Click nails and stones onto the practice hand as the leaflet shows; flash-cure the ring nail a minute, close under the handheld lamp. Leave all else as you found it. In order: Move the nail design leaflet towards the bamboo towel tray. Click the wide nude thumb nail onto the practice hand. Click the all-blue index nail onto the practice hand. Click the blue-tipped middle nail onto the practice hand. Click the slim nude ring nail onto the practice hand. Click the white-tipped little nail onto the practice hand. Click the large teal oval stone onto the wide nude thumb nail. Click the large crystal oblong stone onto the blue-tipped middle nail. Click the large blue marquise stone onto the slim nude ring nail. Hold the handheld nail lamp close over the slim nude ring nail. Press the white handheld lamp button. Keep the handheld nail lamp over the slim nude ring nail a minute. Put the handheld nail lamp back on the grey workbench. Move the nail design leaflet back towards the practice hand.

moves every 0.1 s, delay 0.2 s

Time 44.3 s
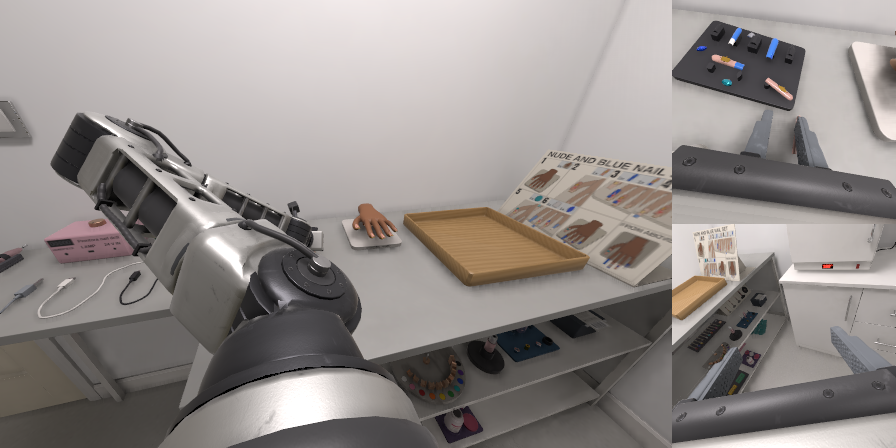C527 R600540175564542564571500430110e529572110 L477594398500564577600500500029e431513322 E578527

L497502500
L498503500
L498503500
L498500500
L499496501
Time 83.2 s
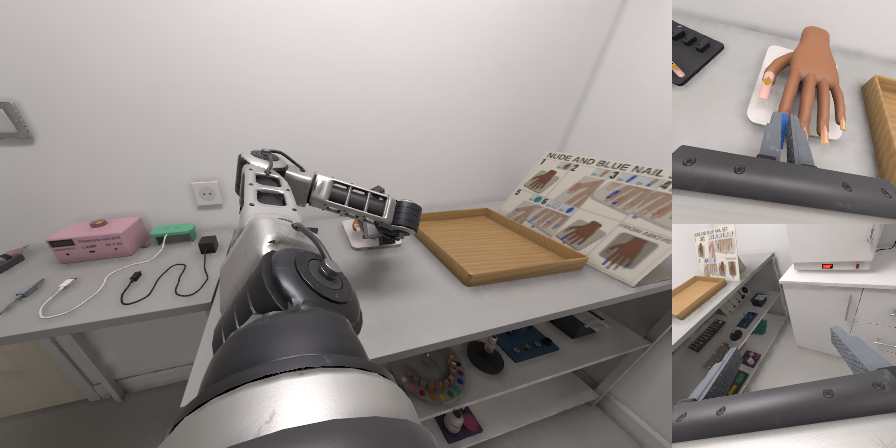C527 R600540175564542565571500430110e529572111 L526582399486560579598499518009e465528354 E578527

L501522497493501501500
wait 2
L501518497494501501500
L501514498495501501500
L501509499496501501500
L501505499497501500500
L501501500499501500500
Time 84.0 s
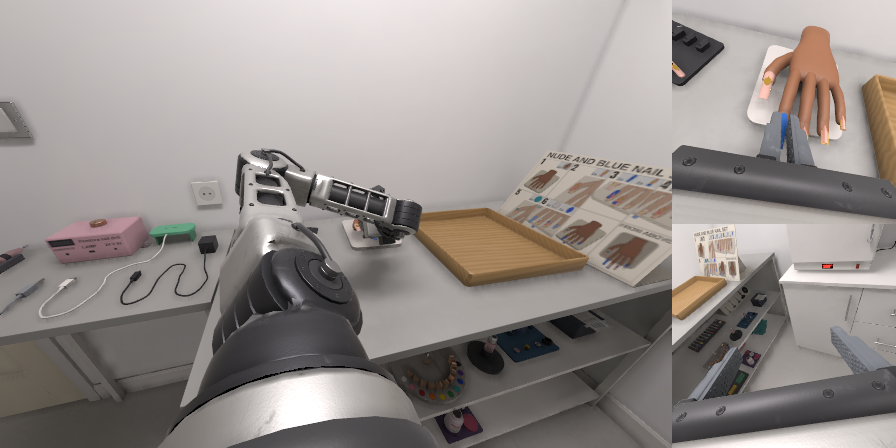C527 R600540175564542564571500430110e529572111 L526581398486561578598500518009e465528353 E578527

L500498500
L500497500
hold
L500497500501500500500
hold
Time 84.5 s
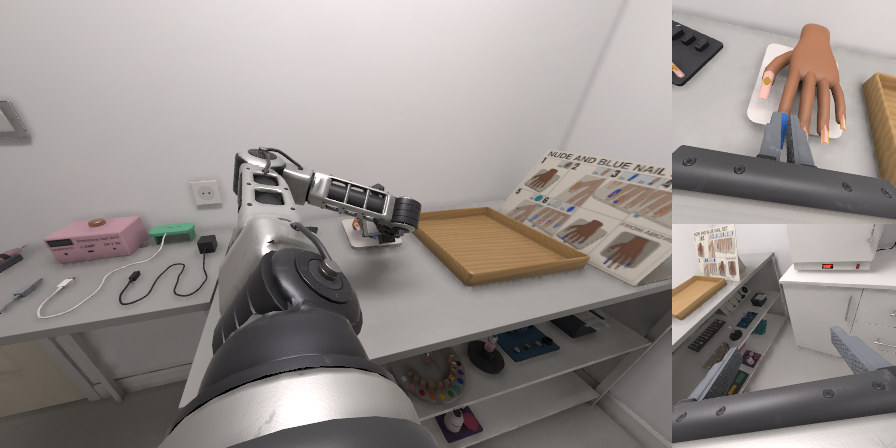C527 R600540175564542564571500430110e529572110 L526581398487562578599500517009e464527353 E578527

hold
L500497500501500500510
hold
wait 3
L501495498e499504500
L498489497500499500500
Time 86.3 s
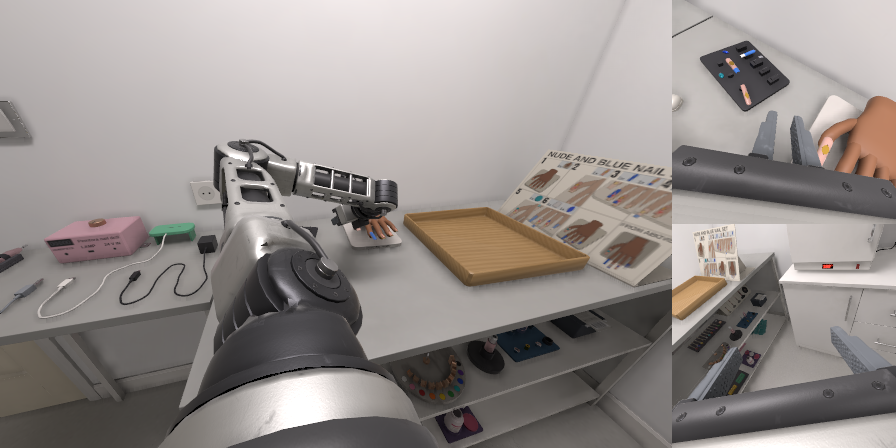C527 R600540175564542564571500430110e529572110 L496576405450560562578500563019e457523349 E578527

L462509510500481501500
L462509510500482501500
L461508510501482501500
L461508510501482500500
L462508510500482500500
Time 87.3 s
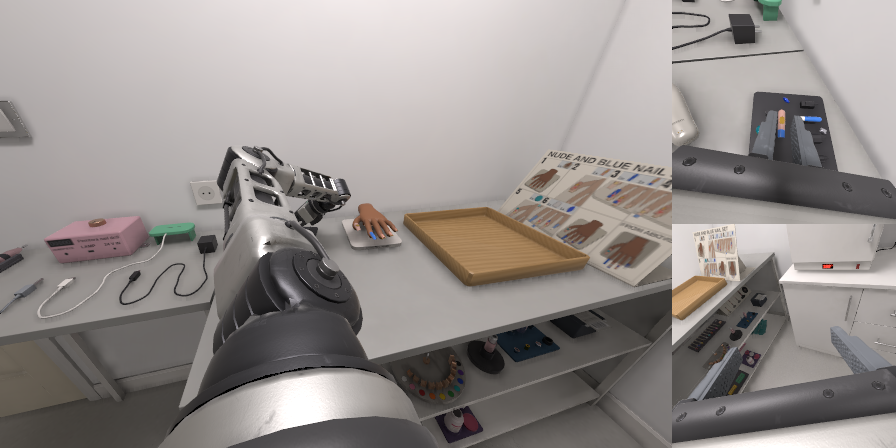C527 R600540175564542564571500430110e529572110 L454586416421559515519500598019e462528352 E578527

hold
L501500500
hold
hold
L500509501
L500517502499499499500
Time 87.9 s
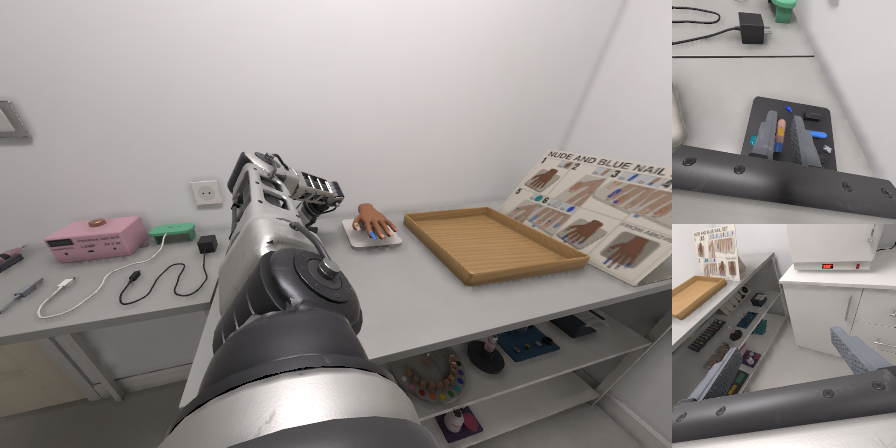C527 R600540175564542564571500430110e529572110 L452588417420558511513500599019e463529352 E578527

L501517502
L501511500500499500500
L500505500
hold
L500500500
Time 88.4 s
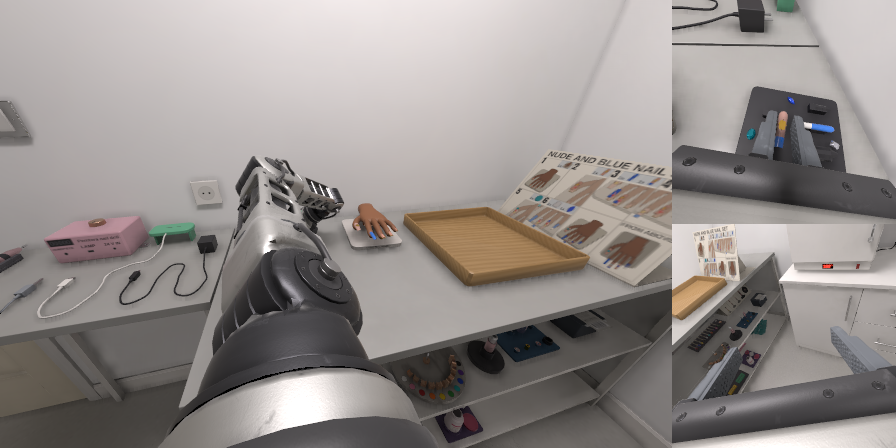C527 R600540175564542564571500430110e529572110 L452595417420559510512500599019e466531354 E578527

hold
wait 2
L500500500500500500494
hold
L500500500500500500496
hold
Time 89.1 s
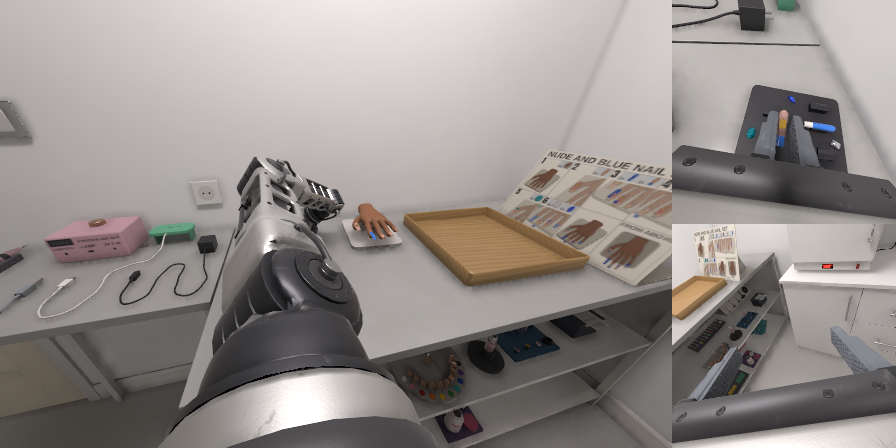C527 R600540175564542564571500430110e529572110 L452595417420559510512500599013e466531354 E578527

L500501500500500500497
hold
L500503500500500500497
hold
hold
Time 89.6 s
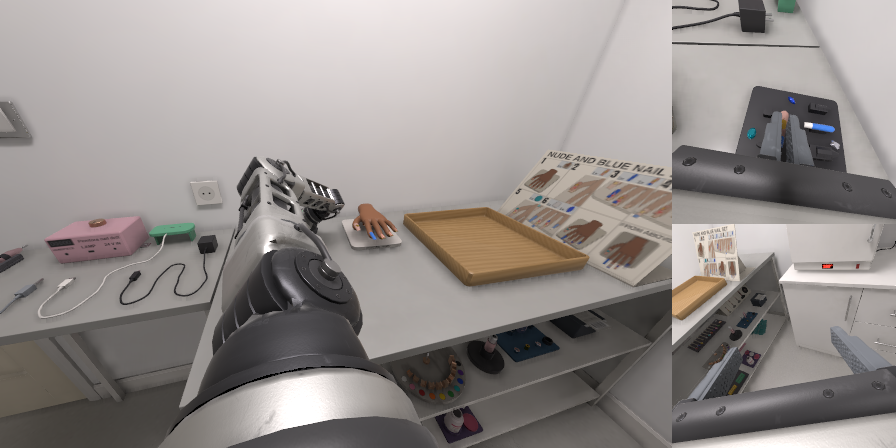C527 R600540175564542564571500430110e529572111 L452594417419558510512500599008e466531354 E578527

L500502500499501499512
hold
hold
hold
L500497500
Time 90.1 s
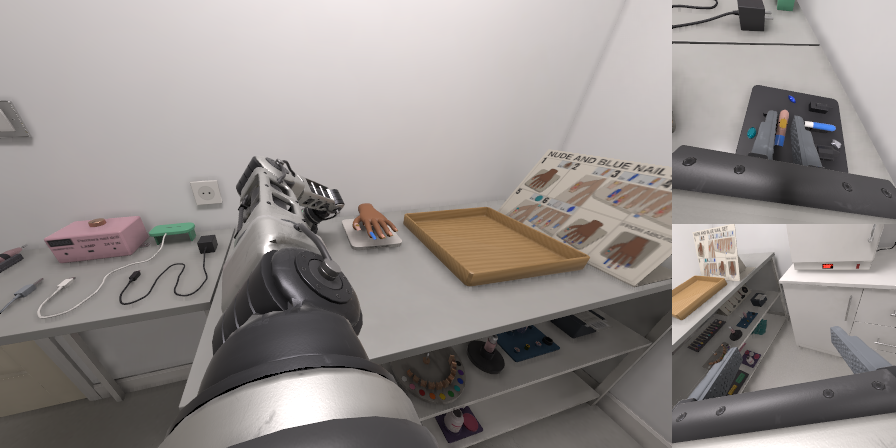C527 R600540175564542564571500430110e529572110 L452595417420559510513500599019e466531354 E578527

L500491500
L500486499
L500484498
L500488499e494499498
hold
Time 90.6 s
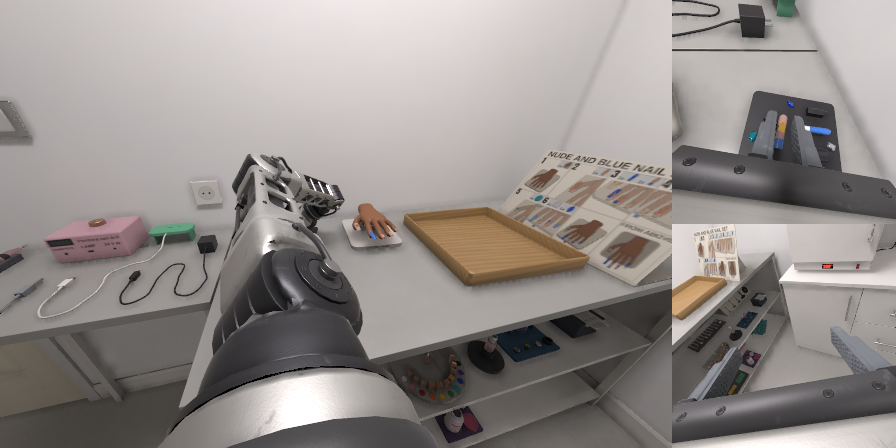C527 R600540175564542564571500430110e529572110 L452589417420559510513500599019e464529353 E578527

hold
hold
L500509501501501500500
L499517502501503500500
L499516501
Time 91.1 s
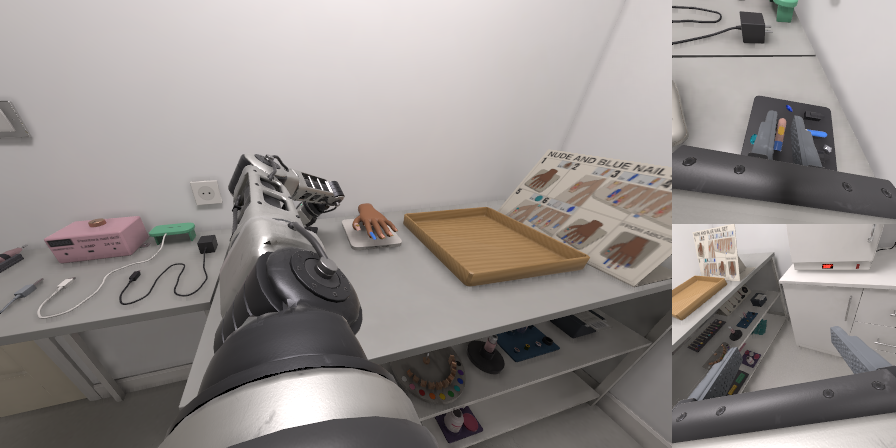C527 R600540175564542564571500430110e529572110 L452590417420559511513500599019e464530353 E578527

L499511500
hold
hold
L500500500
hold
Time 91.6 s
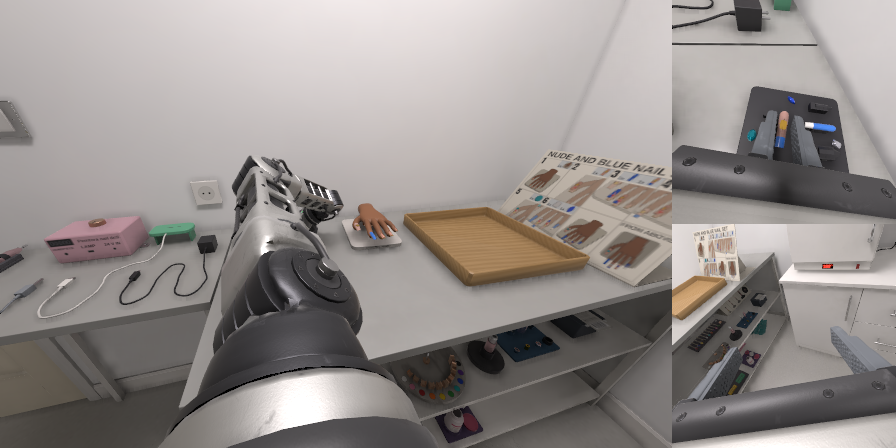C527 R600540175564542564571500430110e529572110 L451595417420559513515499599019e465531353 E578527

hold
hold
L500501501
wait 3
L501500500500500501494
hold
L500500500500500500496
hold
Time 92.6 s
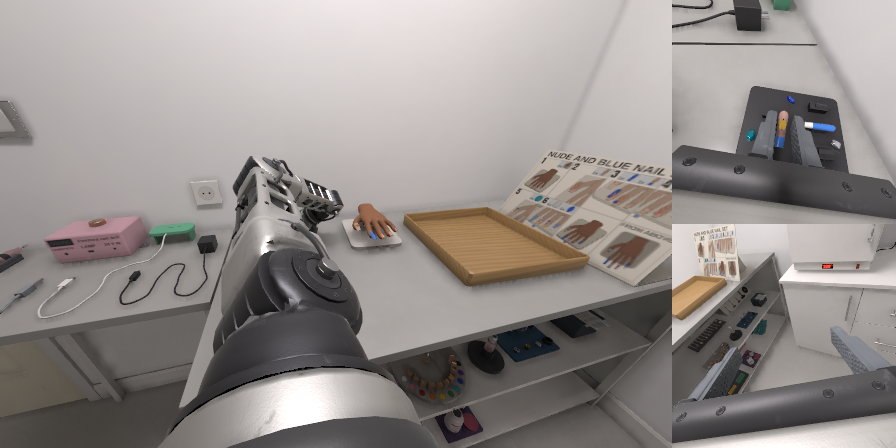C527 R600540175564542564571500430110e529572110 L452595418420558512515500599013e465531354 E578527

L500500500500500500497
hold
L500500500500500500497
L500500500500500500497
L500500500500500500497
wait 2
L500488500500500500495
L502476499500501500500
L512475495500506500500
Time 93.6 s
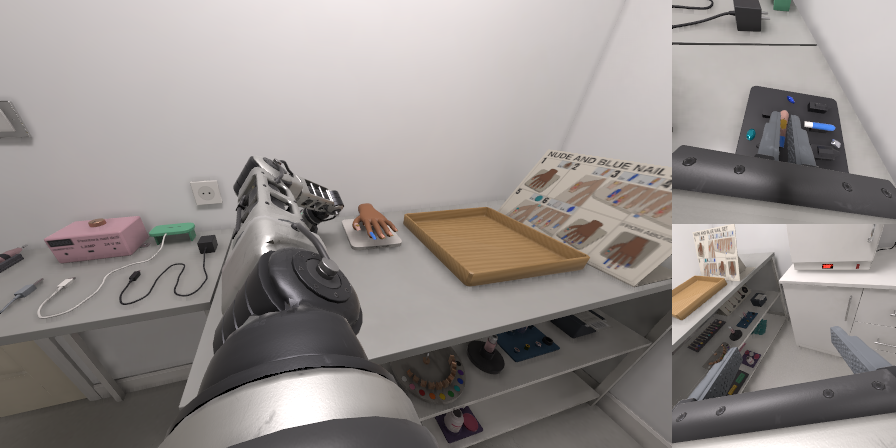C527 R600540175564542564571500430110e529572110 L452594417420558512515500599011e465530353 E578527

L525482491500511500500
L535487488500515500500
L540490486500518500500e491494495
L542491485500519500500e494498497
L544491486500518500500
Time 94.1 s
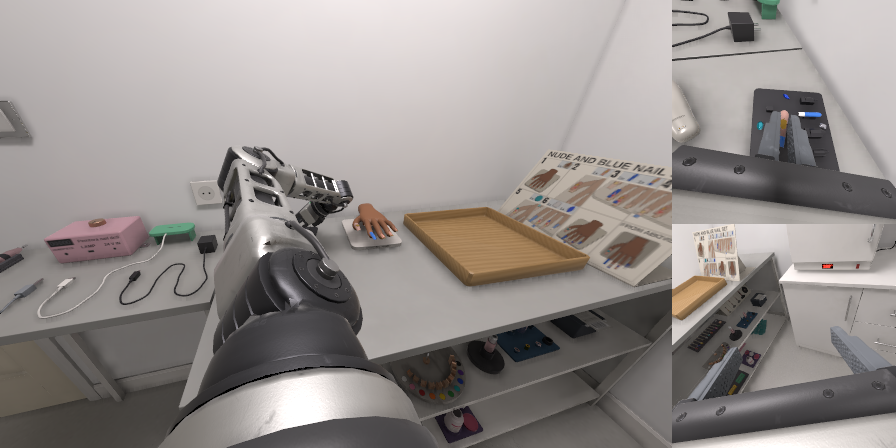C527 R600540175564542564571500430110e529572110 L464584413424559527533499594011e458525350 E578527

L543491486500518500500
L543492485500519500500
L542492485500519500500
L543492486499518501500
L544492486500518501500
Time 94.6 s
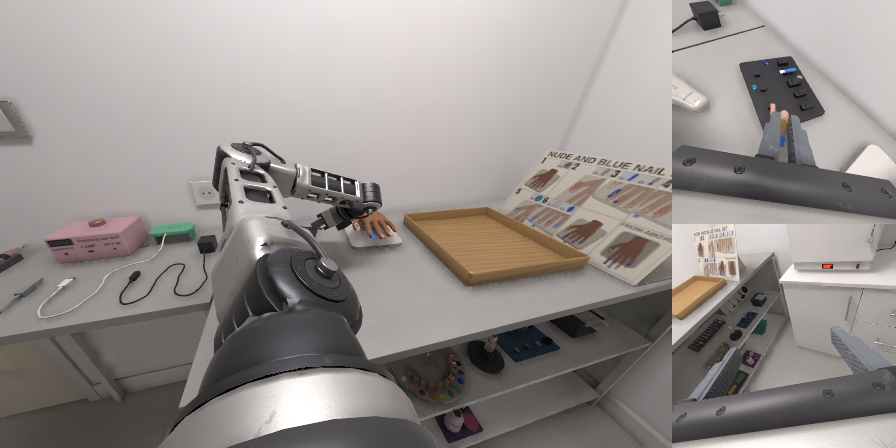C527 R600540175564542564571500430110e529572110 L487579405438558553564499576011e458524350 E578527

L544494485500519500500
L543497485500519499500
L544501485500519500500
L544504485500519500500
L544506485500519500500
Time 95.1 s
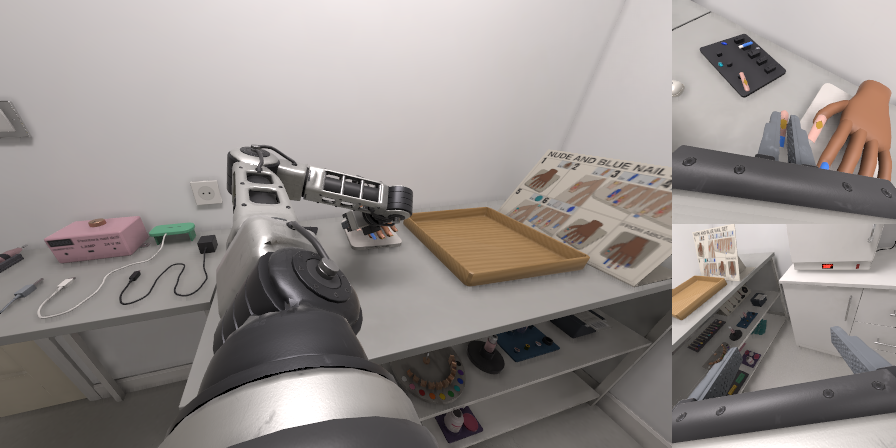C527 R600540175564542564571500430110e529572110 L511576397460558571587499549011e464527353 E578527

L544506485500519500500
L541505485500517500500
L525503490500511499500
L509501497
hold
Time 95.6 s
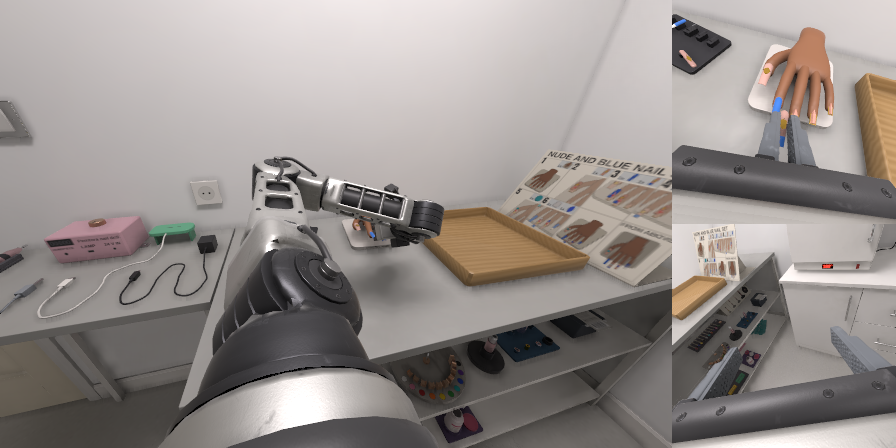C527 R600540175564542564571500430110e529572110 L534578389485558580598500518011e472533356 E578527

hold
L498501508
L496503515500499501500
L496504516
L498504513
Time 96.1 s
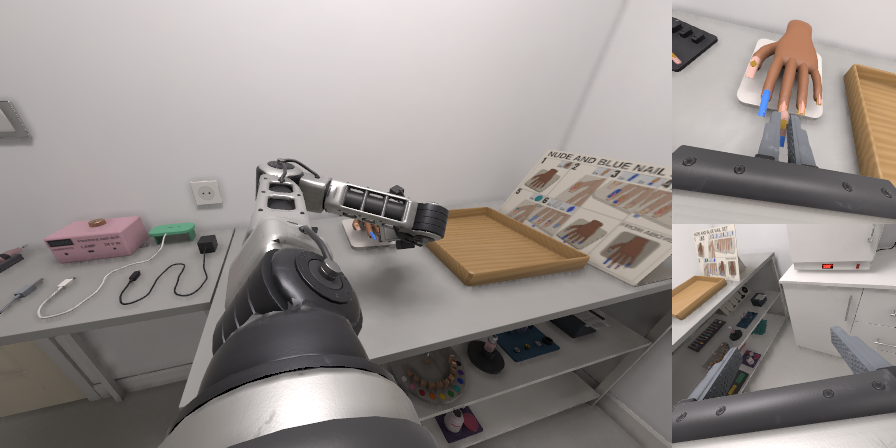C527 R600540175564542564571500430110e529572110 L534579391487558580599499517011e471532356 E578527

L499504508
L499505503
L500506500
L500506499499500500500
L500509498497500500500
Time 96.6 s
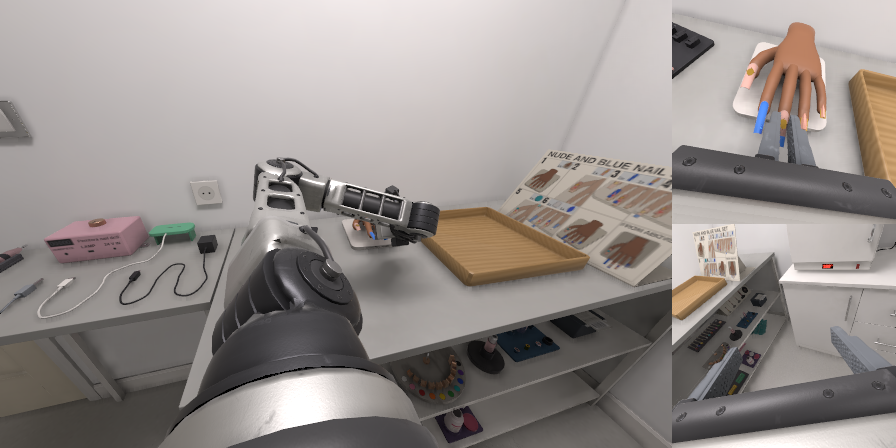C527 R600540175564542564571500430110e529572110 L534581396486558580598500518011e471532356 E578527

L500512498
L500514498
L500516497496500501500
L500517497495500501500
hold
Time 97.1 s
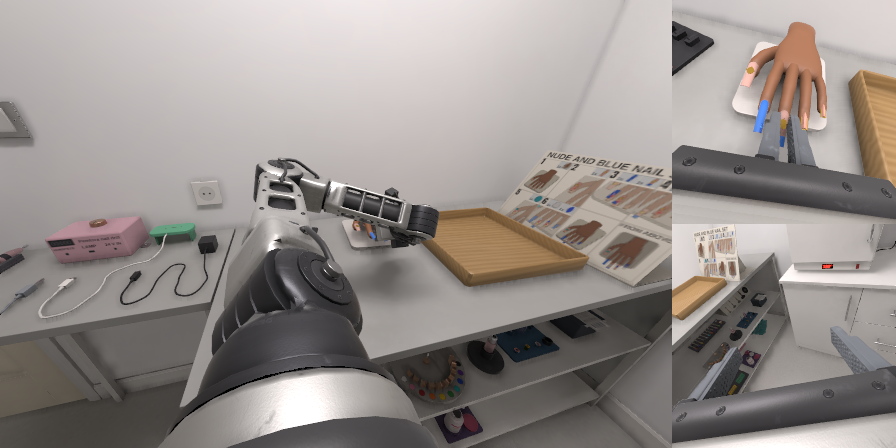C527 R600540175564542564571500430110e529572111 L534581396486557581598499518011e472533356 E578527

hold
L501519497494501501500
L501521497
L501522497493501501500
L500521498
L500515499495501501500
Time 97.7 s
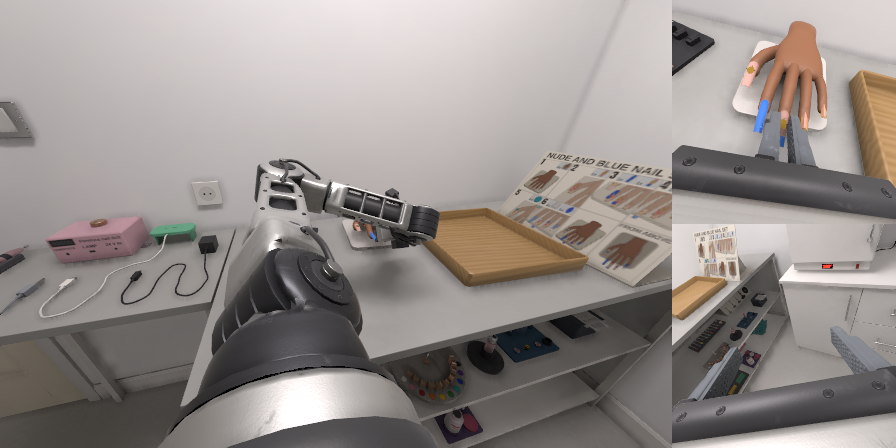C527 R600540175564542565571500430110e529572111 L534582396486558580598499518011e472533357 E578527

L500509501497500501500
L500503501498500501500
L500499500499501500500
L500498500
hold
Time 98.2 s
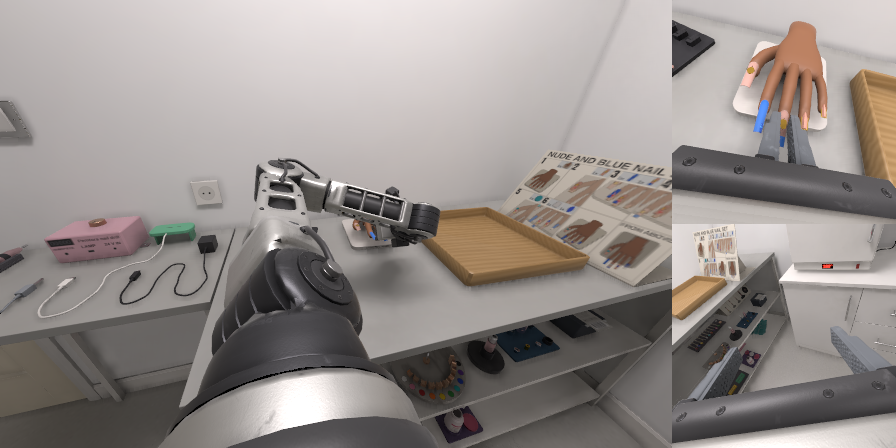C527 R600540175564542564571500430110e529571110 L534581396486558580598500518011e471532355 E578527

hold
L500498500501500500510
L500498500501500500508
hold
hold
L500500499
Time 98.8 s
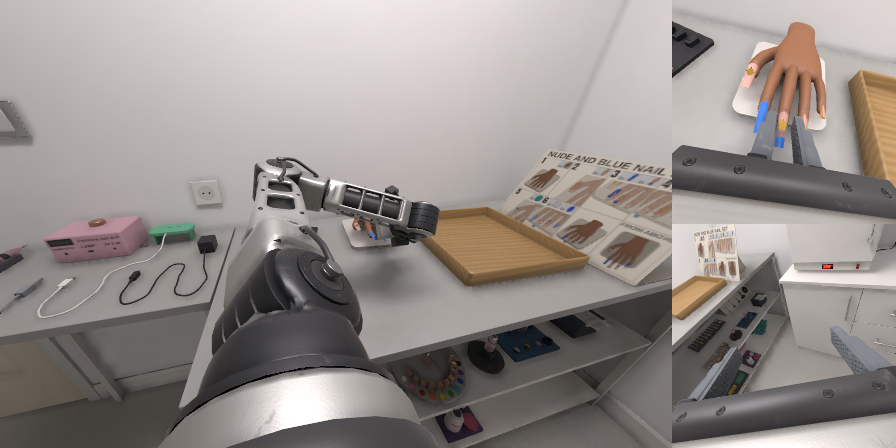C527 R600540175564542564571500430110e529571110 L534581396486558580598499518019e471532355 E578527

L500494498
L499489497500501500500
L493491500498507500500e481492494
L487496504496514499500e466481486
L483498506494517499500
L482498505494518500500
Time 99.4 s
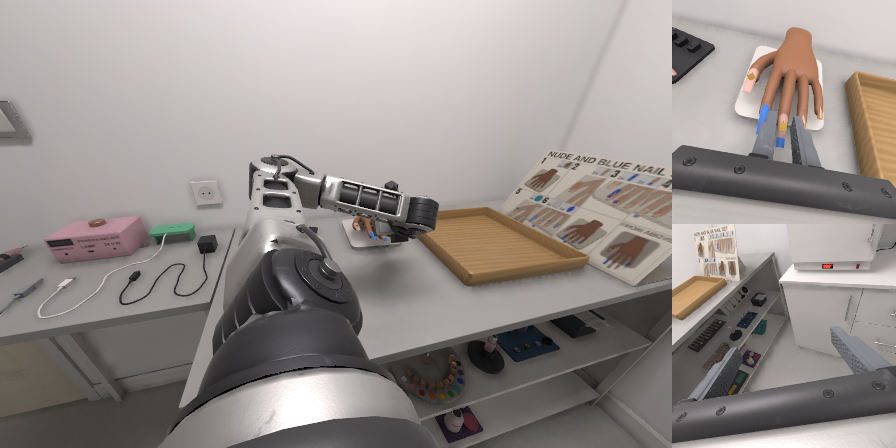C527 R600540175564542564571500430110e528572110 L532578395492560580599499510019e463528352 E578527

L483498505495518499500
L483498505495518499500
L484498505494518500500
L483499505494518501500
L483499505494518501500
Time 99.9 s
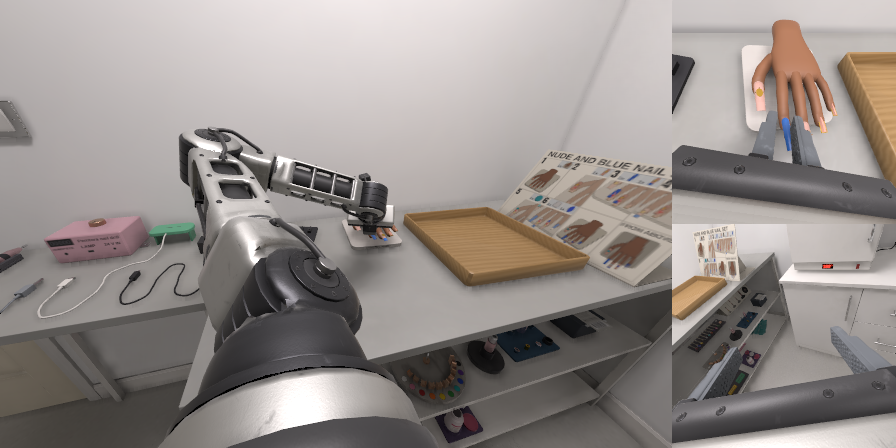C527 R600540175564542564571500430110e529571110 L522576398518567572597498477019e445516339 E578527

L483498505494518501500
L484498505495518501500e493485484
L484498505496517502500e492494488
L483499505496517502500e489508493
L483500505495518503500e486522497
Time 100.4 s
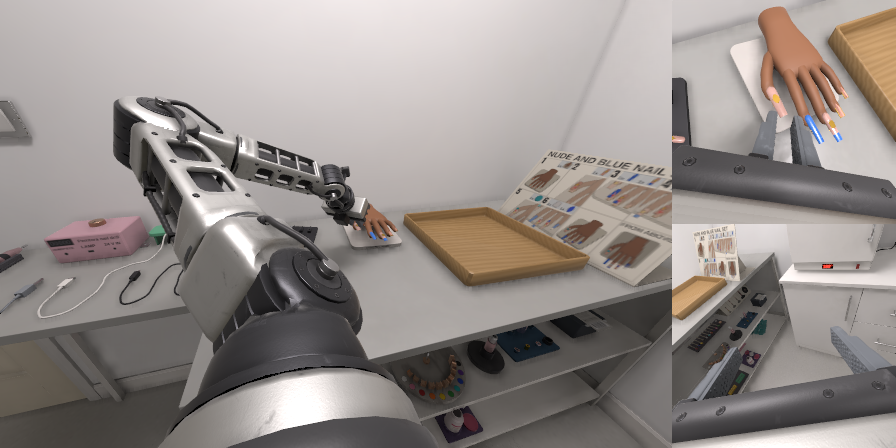C527 R600540175564542564571500430110e529571110 L513575401538575555585496447019e439508329 E578527

L484502504495519503500
L485504503495519503500
L485505503496519504500
L485507503496518504500
L484507503496518504500
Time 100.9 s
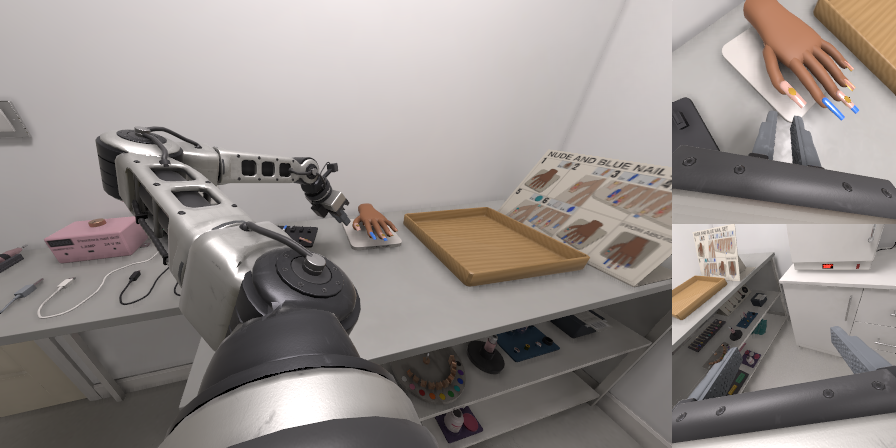C527 R600540175564542564571500430110e529572110 L504576404549581533563494423019e434521329 E578527

L484507504497518505500
L484507504498518505500
L484507504498518505500
L483507504497518505500
L483507504497518505500
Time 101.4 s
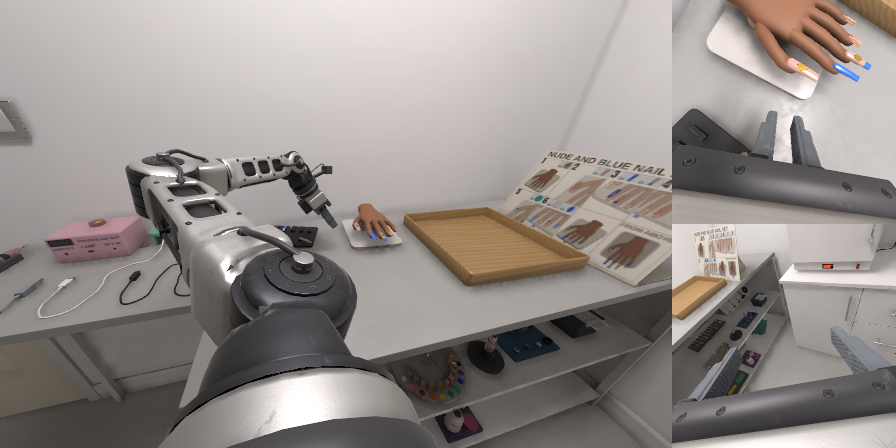C527 R600540175564542564571500430110e529572110 L495580406550586511534492406019e437528335 E578527

L484507503498518505500
L483506503499517506500
L483507504500517506500
L483507504500518506500
L483507503499518506500
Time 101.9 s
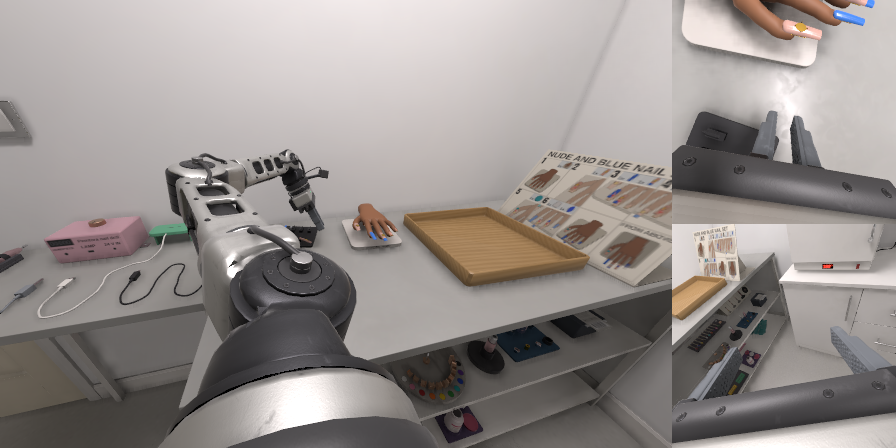C527 R600540175564542564571500430110e529572110 L486583407542591492502491400019e445530343 E578527

L484508503499518506500
L486511503500518506500
L488513502501517505500
L492509501501511503500
hold
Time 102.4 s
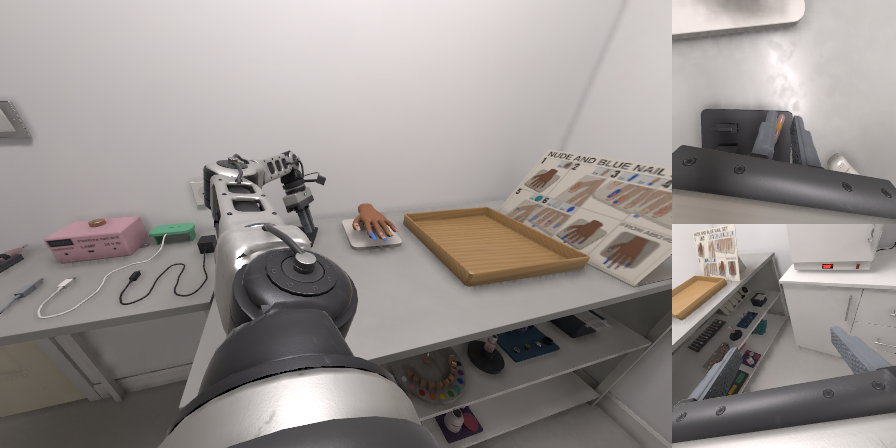C527 R600540175564542564571500430110e529572110 L477588409527594480470488405019e455532349 E578527

L500500501500500501500
hold
L500500500
L500501499
L501506499498500499500
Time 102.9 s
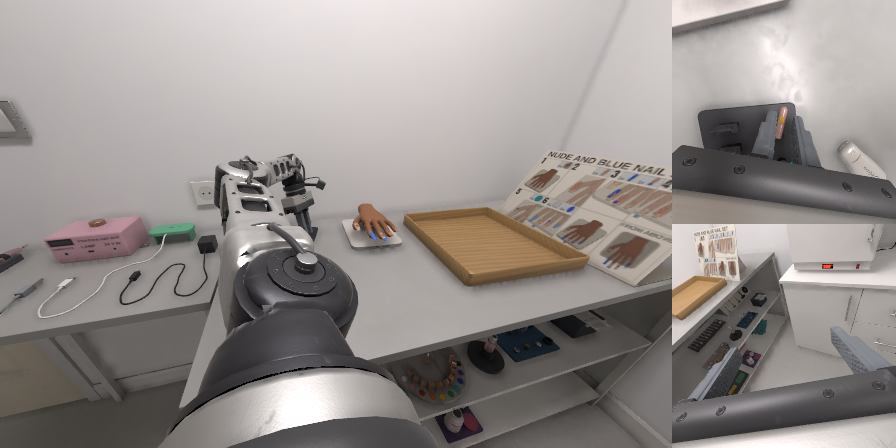C527 R600540175564542564571500430110e529572110 L476590409524595478464488407019e456532350 E578527

L502513498496501498500
L502514498
L500510499
L498505500
hold
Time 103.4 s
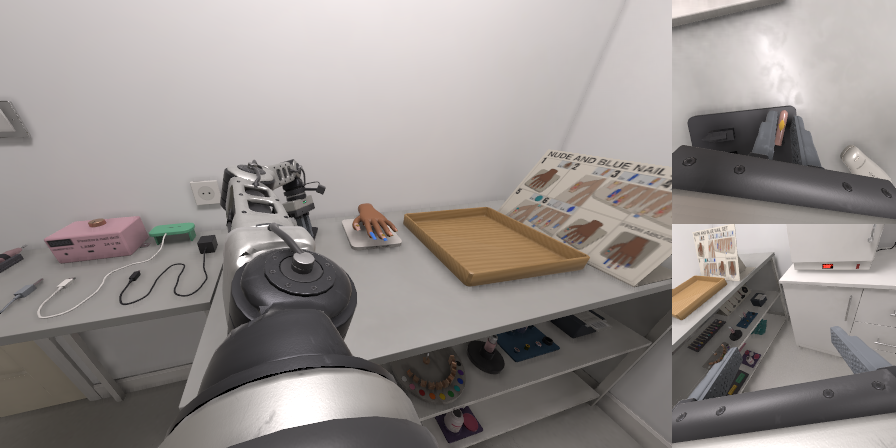C527 R600540175564542564571500430110e529572110 L477594408525593475463485408019e458534351 E578527

L500500500
hold
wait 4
L500500500499500500494
hold
L501500500500500500496
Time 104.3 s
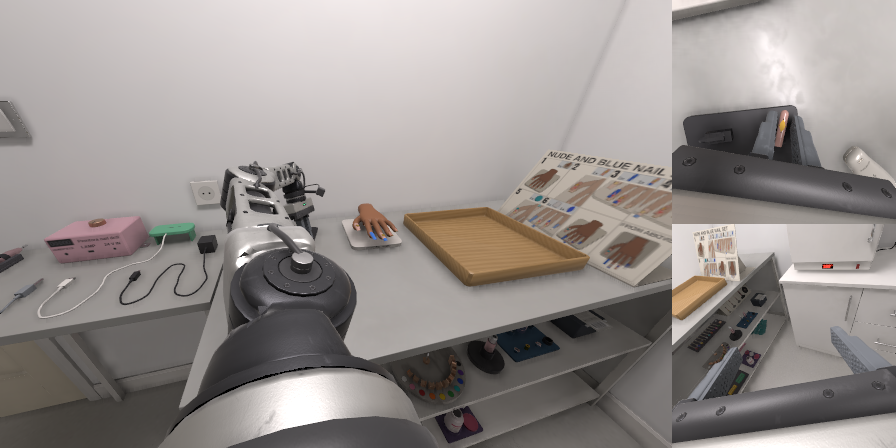C527 R600540175564542564571500430110e529572110 L476595409525593475463485408019e459534351 E578527

L500500500500500500496
L500500500500500500497
hold
hold
hold
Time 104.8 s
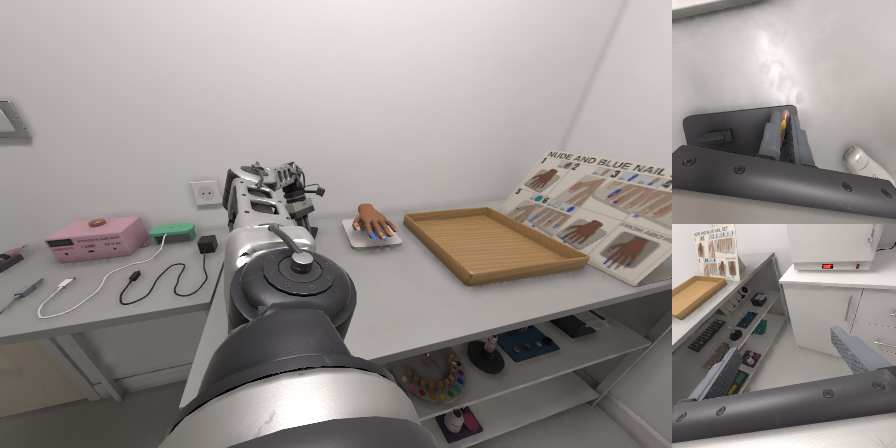C527 R600540175564542564571500430110e529572110 L477595409525593474463485408009e459534351 E578527

L500487500
L502477499500499500500
L508479498501493499500
L514486497501486498500e481496490
L518490496501483498500
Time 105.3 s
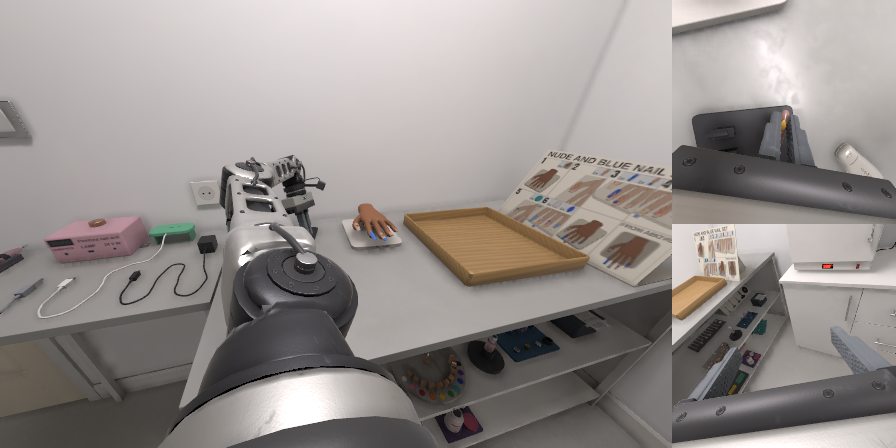C527 R600540175564542564571500430110e529572110 L478588408527593476467486407009e456532350 E578527

L520492496501482498500
L520493496501481498500
L520493496501481498500
L520492496501481498500
L520492496501481498500
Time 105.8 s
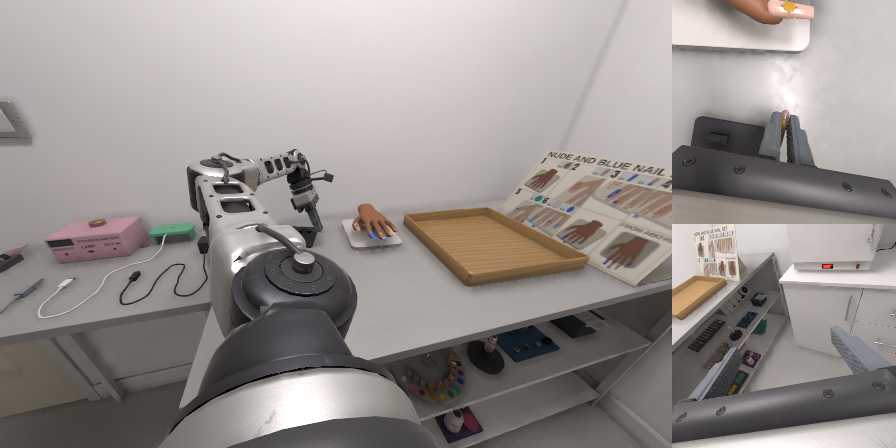C527 R600540175564542564571500430110e529572110 L489584406536593489500488401009e447529344 E578527

L520493496501481499500
L520493496501481499500
L519493496502481498500e492494492
L519493496502481498500e494495494
L519493496502481499500
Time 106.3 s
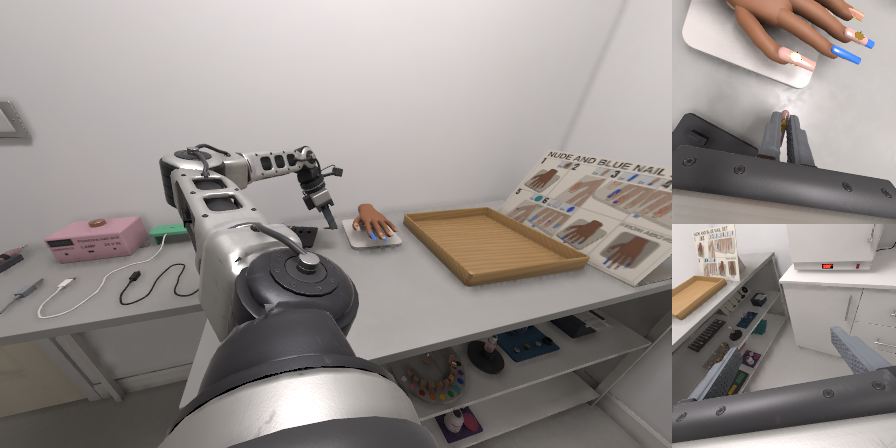C527 R600540175564542564571500430110e529572110 L499580404539592505535490407009e442525339 E578527

L520493496502481499500
L519495495502481499500
L520497495502481499500
L520499496501481500500
L520500496501481500500
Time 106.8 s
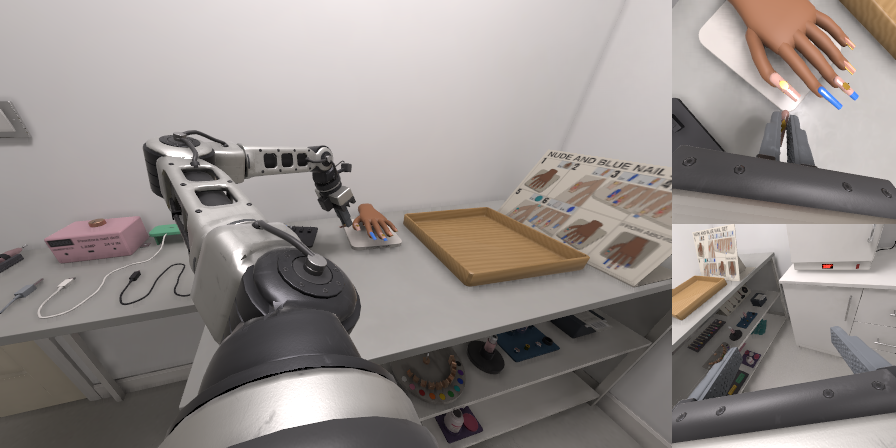C527 R600540175564542564571500430110e529572110 L510577402536591522565493424009e442518337 E578527

L520501495502481500500
L520502495502481500500e512491506
L520502495502481500500
L519502495502481500500
L519502495502481500500
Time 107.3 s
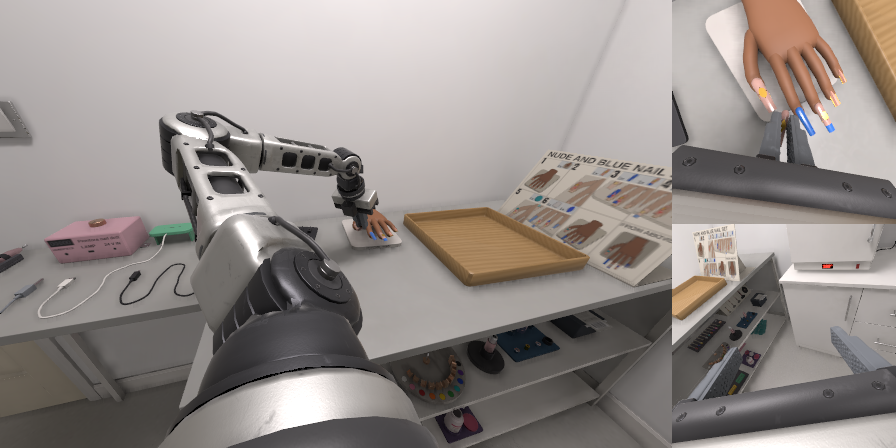C527 R600540175564542564571500430110e529572110 L521577399525590536587495452009e449512340 E578527

L520502495502481500500
L520503495502481501500
L520503494502481501500
L519502494501481501500
L519502494501481501500
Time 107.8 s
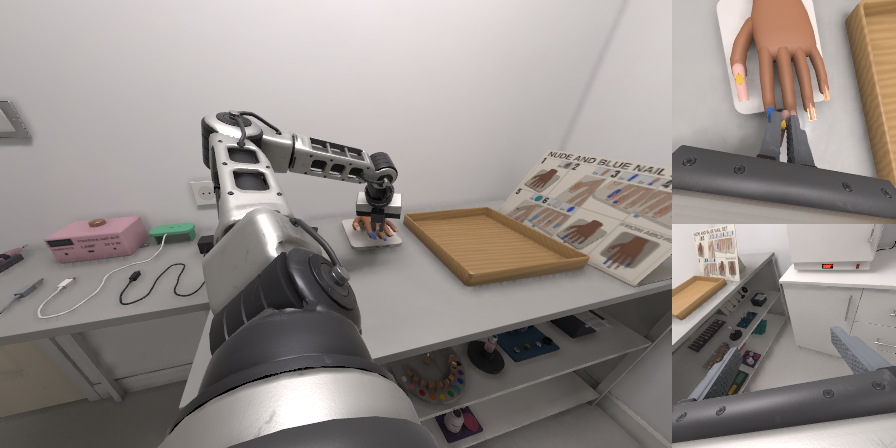C527 R600540175564542564571500430110e529572110 L532578396509589546599498485009e460514348 E578527

L520502495502481501500
L519502495502482501500
L511502496501489500500
L503501499500496500500
hold
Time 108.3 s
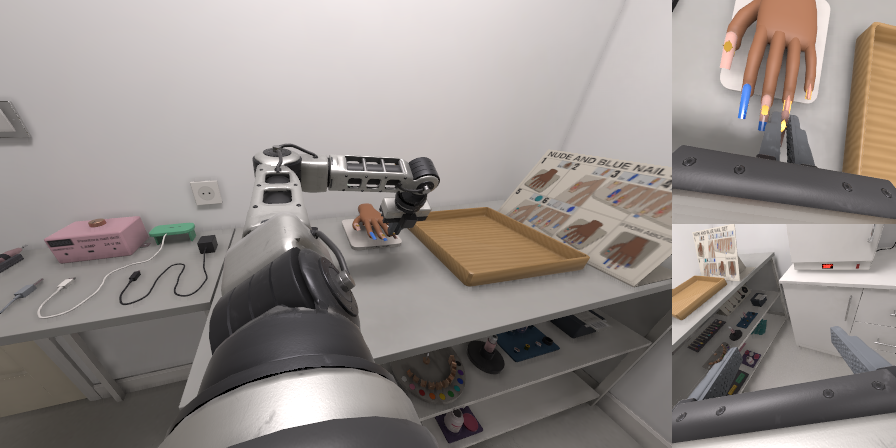C527 R600540175564542564571500430110e528572110 L541579393493588548599499516009e473529356 E578527

L500500500
L500500501
L498502511500499500500
L497504519
L497507516500499500500
L499507508
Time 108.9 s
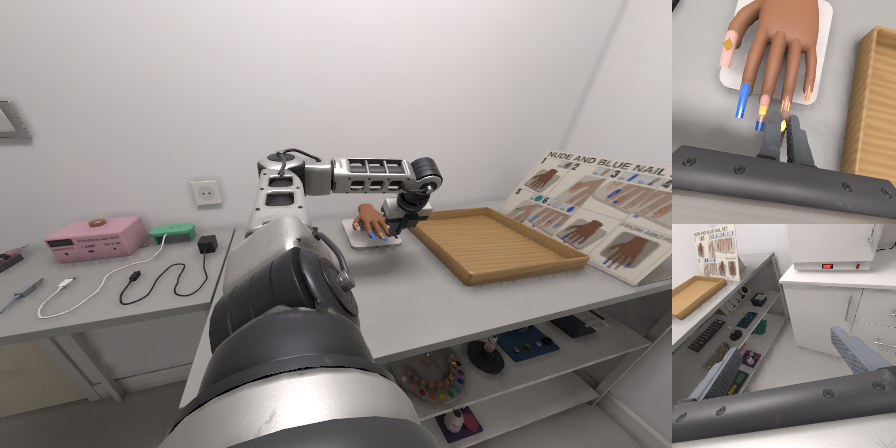C527 R600540175564542564571500430110e529572110 L540580397492588548598499518009e474530356 E578527

L500507502
L500509499499500500500
L500511499
L500514499498500501500
hold
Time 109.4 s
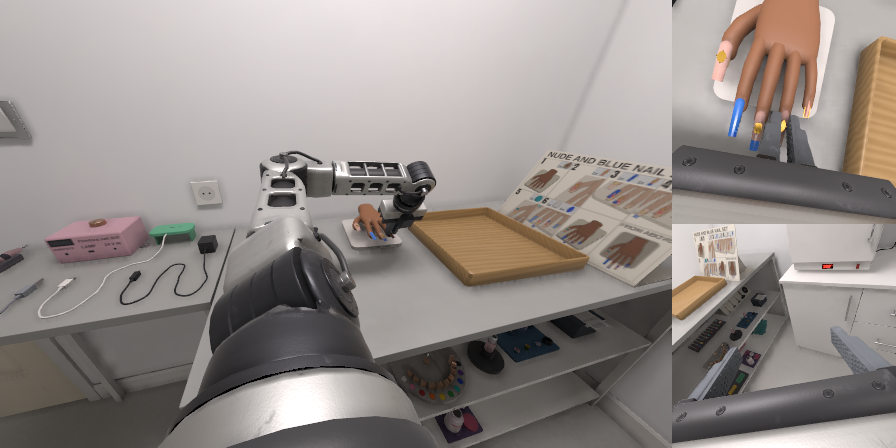C527 R600540175564542564571500430110e529572111 L540582400492587548598499519009e475530356 E578527

hold
L500517498
L500519498497501501500
L500521498
L500523498
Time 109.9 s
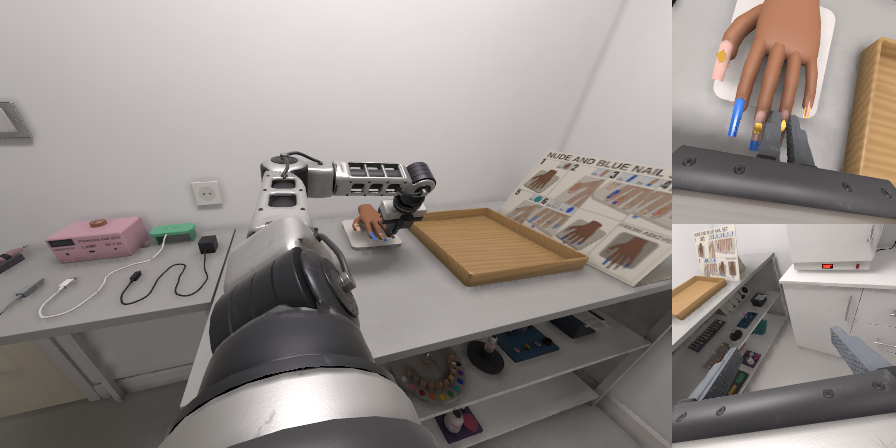C527 R600540175564542565571500430110e529572111 L540582401492587548598499519009e475531357 E578527

L500523498496500501500
hold
L500519498
L500515499497501502500
L500511499498501501500
L500506499
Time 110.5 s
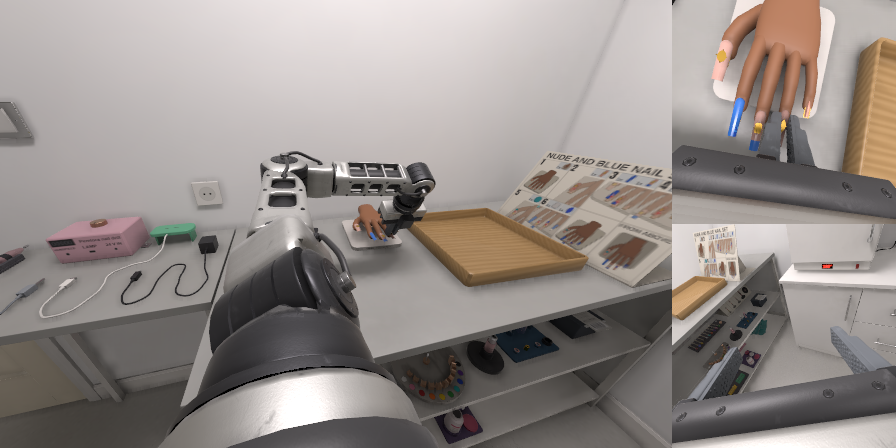C527 R600540175564542565571500430110e529572111 L540582401492587548598499519009e475531357 E578527

L500502500499500501500
L500498500
L500497500500500500500
hold
hold
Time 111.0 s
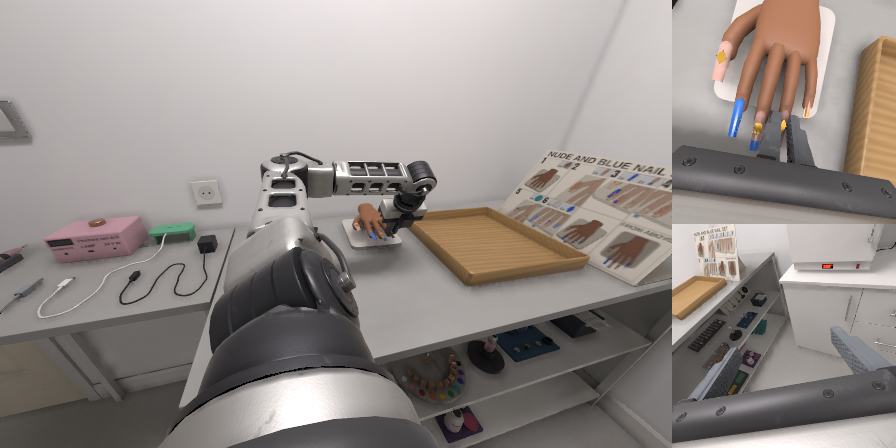C527 R600540175564542564571500430110e529571110 L540582400491588547598500518009e475531356 E578527

L500497500500500500510
hold
hold
hold
L500498498
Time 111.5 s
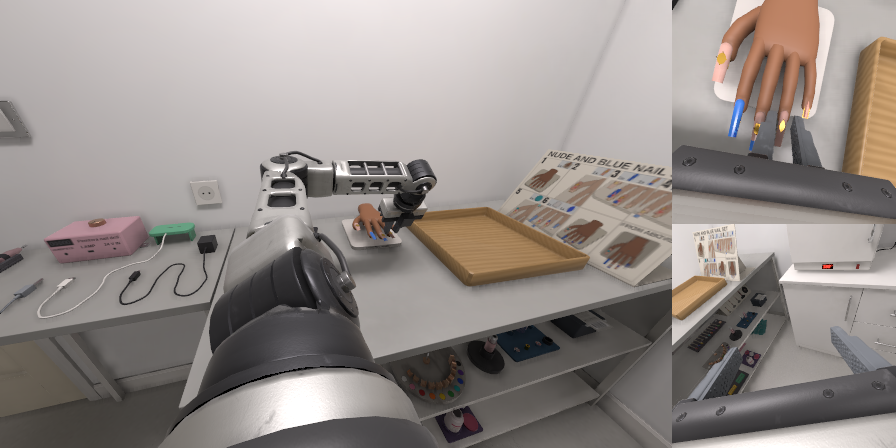C527 R600540175564542564571500430110e529572110 L540581400492588548598500518019e475530356 E578527

L500492497
L490489501502501500497
L471492509504503500500e475467488
L456494515506503501500
L452495517506503501500
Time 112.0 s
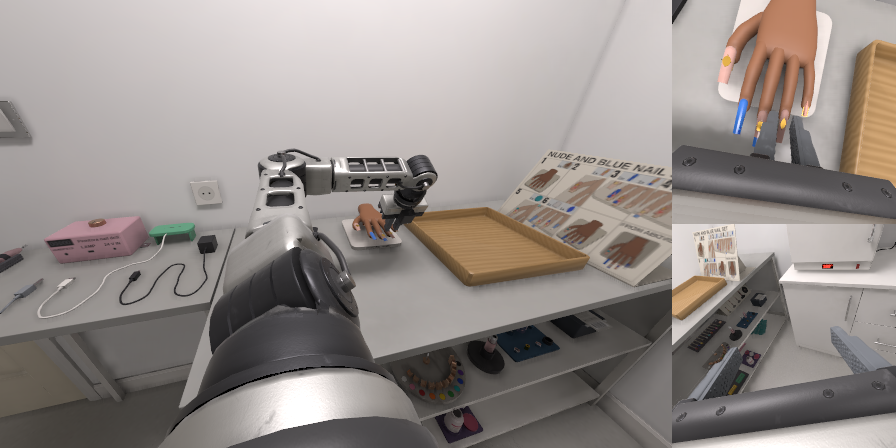C527 R600540175564542564571500430110e529572110 L537578400492586550599500517016e469523354 E578527

L453495516506504501500
L453495516506504501500
L453497517506504501500
L453500517506504501500
L454503517506503500500
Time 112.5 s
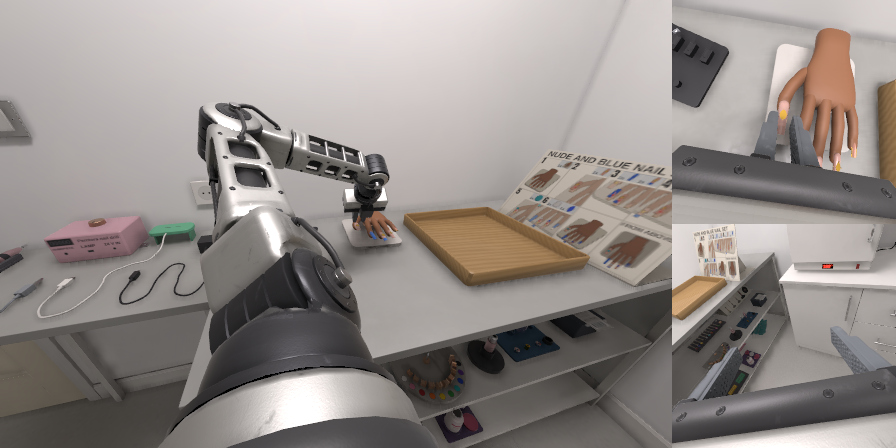C527 R600540175564542564571500430110e529571110 L511575409494580560599500510016e454507341 E578527

L454507516507503500500
L454509516507504500500
L454509516506504501500
L454509516506504501500
L455509516506504500500
